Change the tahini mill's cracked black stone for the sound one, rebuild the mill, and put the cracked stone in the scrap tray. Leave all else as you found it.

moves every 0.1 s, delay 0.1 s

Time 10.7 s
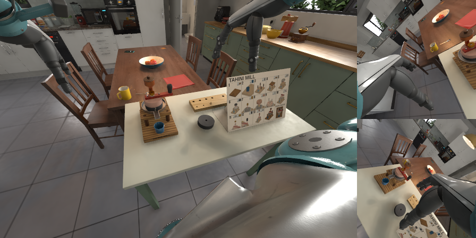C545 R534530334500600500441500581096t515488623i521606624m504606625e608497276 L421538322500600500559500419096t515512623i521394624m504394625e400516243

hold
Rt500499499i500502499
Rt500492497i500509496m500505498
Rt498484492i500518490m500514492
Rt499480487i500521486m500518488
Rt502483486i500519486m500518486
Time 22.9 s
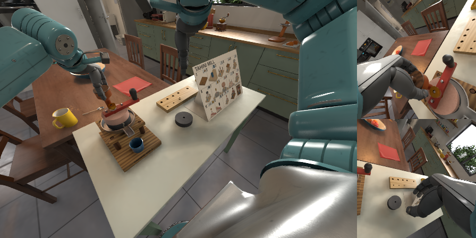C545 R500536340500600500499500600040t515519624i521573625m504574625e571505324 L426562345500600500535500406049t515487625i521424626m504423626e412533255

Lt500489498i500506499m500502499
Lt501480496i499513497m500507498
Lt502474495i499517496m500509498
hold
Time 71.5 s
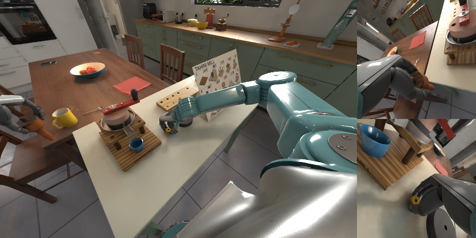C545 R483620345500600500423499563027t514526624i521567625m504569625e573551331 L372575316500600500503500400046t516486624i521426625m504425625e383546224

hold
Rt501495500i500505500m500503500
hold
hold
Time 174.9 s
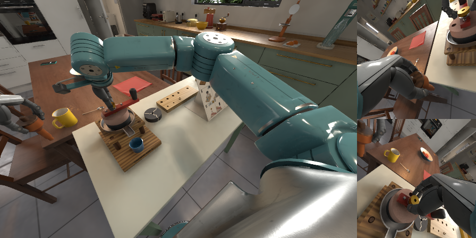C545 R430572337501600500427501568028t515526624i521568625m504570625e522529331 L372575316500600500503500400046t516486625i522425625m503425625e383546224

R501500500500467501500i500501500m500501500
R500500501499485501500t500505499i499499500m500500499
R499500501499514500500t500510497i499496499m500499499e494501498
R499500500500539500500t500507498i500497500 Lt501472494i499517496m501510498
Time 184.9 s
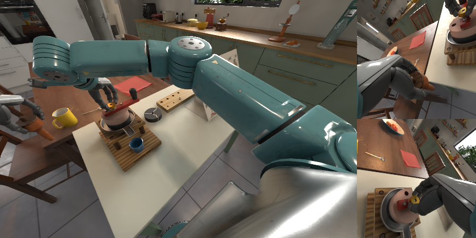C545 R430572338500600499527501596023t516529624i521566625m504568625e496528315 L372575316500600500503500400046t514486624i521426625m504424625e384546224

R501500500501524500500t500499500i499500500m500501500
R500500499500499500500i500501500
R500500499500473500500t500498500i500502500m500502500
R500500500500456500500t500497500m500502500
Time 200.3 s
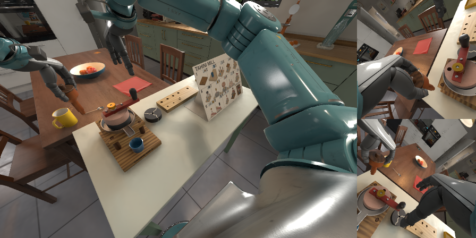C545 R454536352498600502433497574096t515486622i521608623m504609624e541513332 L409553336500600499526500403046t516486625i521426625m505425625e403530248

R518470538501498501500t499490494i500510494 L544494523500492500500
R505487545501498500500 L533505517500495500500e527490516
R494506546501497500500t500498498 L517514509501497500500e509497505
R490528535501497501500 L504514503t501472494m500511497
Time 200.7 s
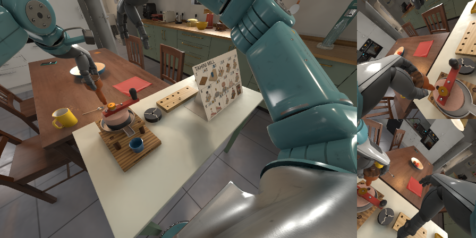C545 R459527370496600503430496571096t514474615i521620616m504621617e539513331 L425554344500600500535500406046t516486625i521426625m505425625e413527255

R493545519502498501500 L500508501500500500500
R499555507502498501500
R501557501
R500557499501498501500
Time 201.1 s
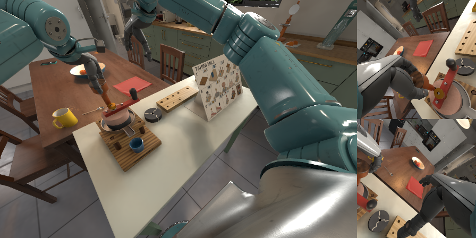C545 R457549376495600504428493569096t515474614i521620615m504621617e543524335 L426556345500600500535500407046t516486625i521426625m504425625e413528255

R499557499501498501500
R501557499501498501500
R501557499500498501500
R500557500500498501500
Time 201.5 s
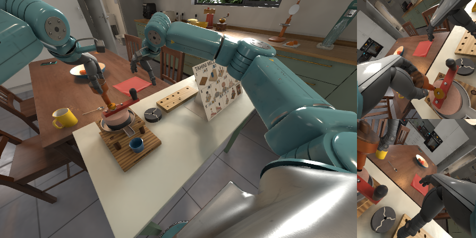C545 R457570375494600506426492567096t515474614i521620615m504621617e548535336 L426556345500600500535500406046t516486625i521426625m504425625e413528255

R500557500501498501500
R500556500501498501500
R500556499501498501500
R500549499501498501500
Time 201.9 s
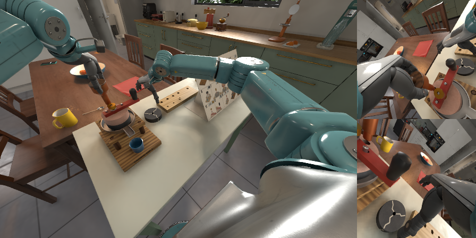C545 R457594375492600506424490565096t515474614i521620615m504621617e549546336 L426556345500600500535500406046t516486625i521426625m504425625e413528255

R500539500
R501524500
R500510500500499500500
R500501500
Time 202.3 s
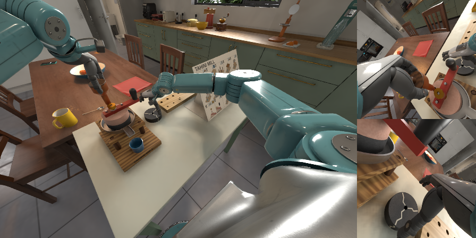C545 R457608375492599507423489563096t515473614i521620615m504621617e549552335 L426556345500600500535500406046t516486625i521426625m504425625e413528255

Lt500473494
hold
hold
hold
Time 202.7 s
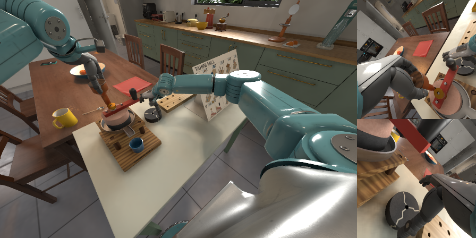C545 R457608375492599507423489563096t515473614i521620615m504621617e549552336 L426556345500600500535500406046t515486624i521426625m504425625e413528255

L502500500499500500500
L502501500498500500500e503495500
Re500496501 L502502500e502495500
L500504500e499498499
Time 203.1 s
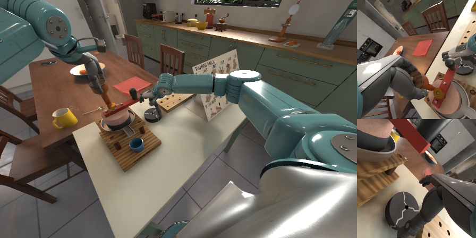C545 R457608375492599507423489563096t515473614i521620615m504621617e549551336 L426556344500600498535498407046t515486624i521426625m504425625e414526255

L500505500e498500499
L500506500
L500506500
L500507500
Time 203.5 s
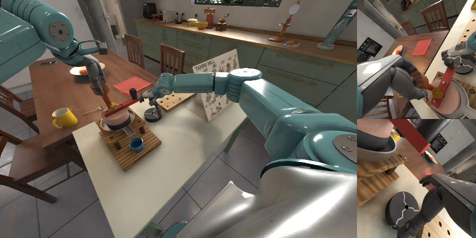C545 R457607375492599507423489563096t515473614i521620615m504621617e549550336 L426557345500600498535499406046t515486624i521426625m504425625e414526255

L500509500t503472494
L499500500
hold
hold
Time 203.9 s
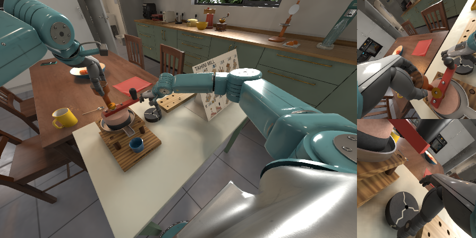C545 R457608375492599507423489563096t515473614i521620615m504621617e549550336 L426557345500600498535498407046t515486624i521426625m504425625e414526255

hold
hold
hold
L500495500500500501500
L500490499
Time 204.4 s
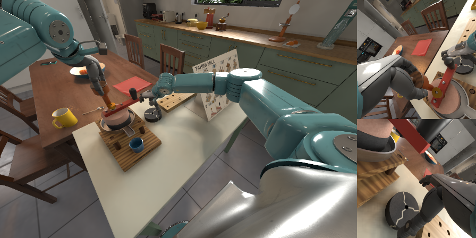C545 R457607375492599507423489563096t515473614i521620615m504621617e549550336 L426557344499600498535498407046t515486624i521426625m504425625e414526255

L500488499
L500490500e503492500
L500498500e501493500
L500505500e498500499
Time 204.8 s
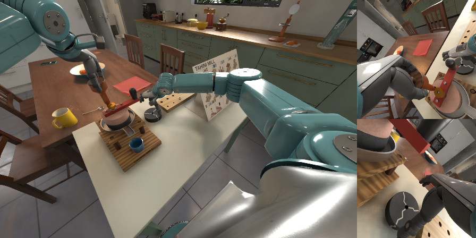C545 R457607375492599507423489563096t515473614i521620615m504621617e549550336 L426554344499600498535499406046t515486624i521426625m504425625e415523254

L500506500
hold
hold
hold
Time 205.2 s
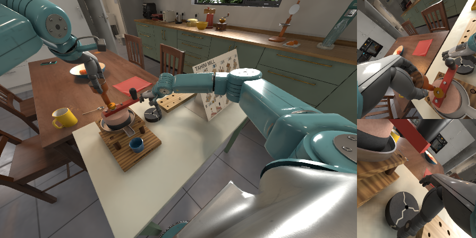C545 R457608375492599507423489563096t515473614i521620615m504621617e549550336 L426555344499600498535499406046t515486624i521426625m504425625e414524254

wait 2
L500501501500500501500
L501502501
L501503501
L500505501
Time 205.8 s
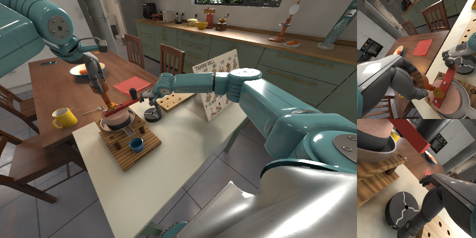C545 R457608375492599507423489563096t515473614i521620615m504621617e549550336 L426556345498600498535499407046t515486624i521426625m504425625e415525255

L500506500
L500506500
L500505500
L500505500
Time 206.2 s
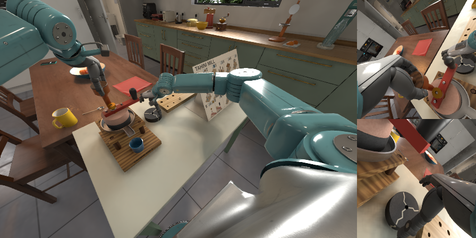C545 R457608375492599507423489563096t515473614i521620615m504621617e549550336 L426559345498600498535499406046t515486624i521426625m504425625e414526255

L500506500
L500506500
L500506500
L500505500
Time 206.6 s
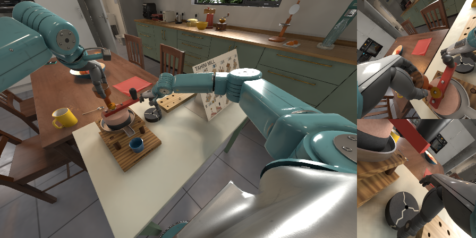C545 R457608375492599507423489563096t515473614i521620615m504621617e549550336 L426561345498600498535499406046t515486624i521426625m504425625e413527255

L500504500
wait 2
Lt501480497i500512498m500507498
Lt500494500i500503500m500502500
Lt500501500i500499500m500499500
Lt500501500i500499500m500499500
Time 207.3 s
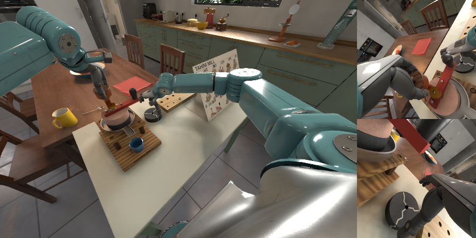C545 R457608375492599507423489563096t515473614i521620615m504621617e549550336 L426562345498600498535499407050t515488625i521424625m504423625e413528255

Lt500501500i500498500m500498500
Lt500502500i500498500m500498500
Lt500505500i500492500m500493500
Lt500507500i500489500m500490500
Lt500504500m500492500
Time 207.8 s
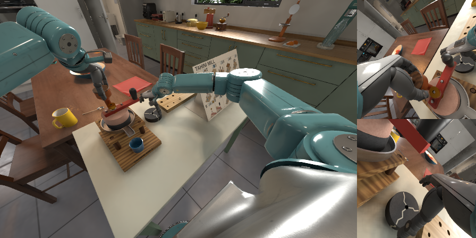C545 R457608375492599507423489563096t515473614i521620615m504621617e549550336 L426562345498600498535499406060t515493625i521417626m504417625e413528255

hold
L499497500
L499486500
L500474499
